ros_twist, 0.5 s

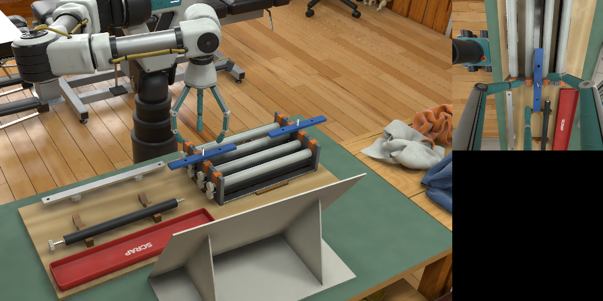R 472 -87 152, 1 -1 -100, 87 -49 1, 74, tips 0 -23 200, 47 27 199, -47 27 199. Base. Camera 1524 -677 958, -69 44 -58, 51 86 4

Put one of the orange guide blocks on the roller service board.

twist: {linear: {x: -0.051, y: -0.026, z: -0.010}, angular: {x: 0.00, y: -0.01, z: -1.53}}
gripper: {position: 0.074}
thumb: {thumb_x: 0.000, thumb_y: 0.000, thumb_z: 0.000}
index: {index_x: 0.000, index_y: 0.000, index_z: 0.000}
middle: {middle_x: 0.000, middle_y: 0.000, middle_z: 0.000}
cmd_vel: {linear: {x: 0.000, y: 0.000}, angular: {z: 0.000}}
